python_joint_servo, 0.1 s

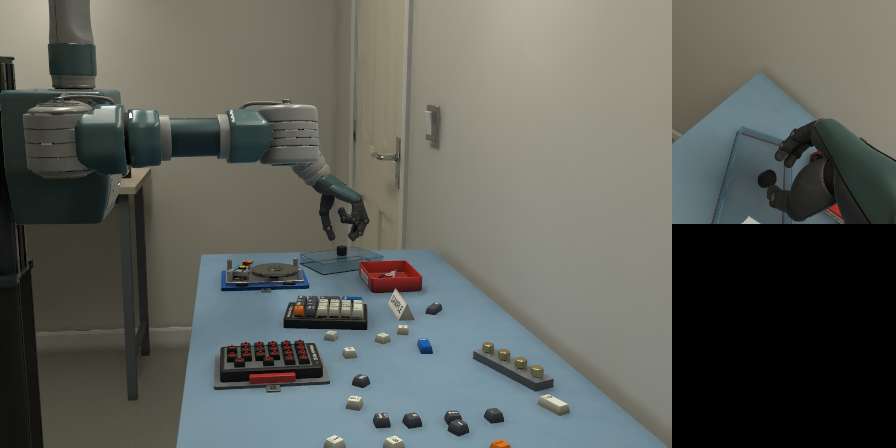R joints 91 -4 -98 83 -126 80 -90, 546 214 919, 1 0 -100, 100 5 1, 29, tips 15 25 124, 24 69 125, 6 69 125, -10 40 66, -22 39 60. Torso joints 652. Base. Camera 297 -1285 1246, 15 97 -20, 99 -15 1
arm.servo_j([1.593, -0.072, -1.711, 1.442, -2.199, 1.397, -1.575])
arm.gripper.move(0.029)
arm.move_thumb(0.015, 0.025, 0.124)
arm.move_index(0.024, 0.069, 0.125)
arm.move_middle(0.006, 0.069, 0.125)
arm.move_ring(-0.010, 0.040, 0.066)
arm.move_little(-0.022, 0.039, 0.060)
torso.move(0.652)
base.move(0.000, 0.000, 0.000)

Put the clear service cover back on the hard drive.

arm.servo_j([1.558, -0.071, -1.688, 1.440, -2.234, 1.414, -1.585])
arm.move_thumb(0.015, 0.024, 0.124)
arm.move_middle(0.006, 0.068, 0.125)
arm.move_ring(-0.011, 0.040, 0.066)
arm.move_little(-0.021, 0.039, 0.060)
torso.move(0.645)
